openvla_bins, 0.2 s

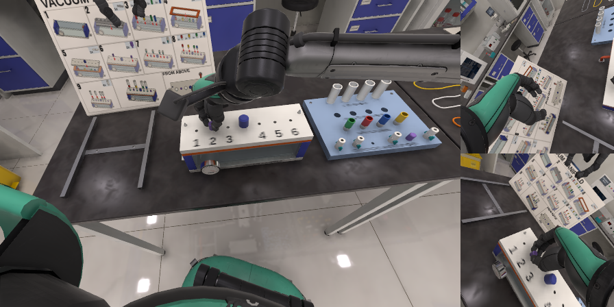R -36 -64 404, 1 52 86, -58 -69 43, 2, tips 16 39 124, 24 60 125, 6 54 124, -10 43 56, -22 42 51. L -202 -273 370, 6 56 83, -60 68 -42, 36, tips 15 -21 124, 24 -72 125, 7 -73 125, -10 -40 66, -22 -39 59. Base. Head 17 46. Camera 1230, -5 -56 -83

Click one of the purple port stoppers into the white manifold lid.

128 133 134 128 128 128 0 128 128 128 128 128 128 128 128 128 128 128 128 128 128 128 128 128 128 128 128 128 96 128 128 128 128 128 128 128 128 128 128 128 128 128 128 128 128 128 128 128 128
